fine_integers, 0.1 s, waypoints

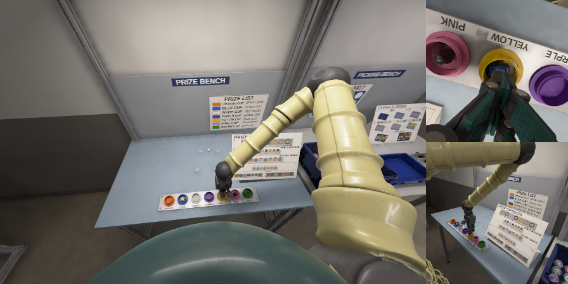R 488 -126 52, 8 -1 -100, 7 100 0, 0. Base. Camera 130 -13 826, 69 -12 -71, -17 -99 0
48791,-12618,5244,1064,30544,-114,0,0,0,0

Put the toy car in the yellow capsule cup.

48775,-12744,5544,1033,29661,-158,101,-1,7,11
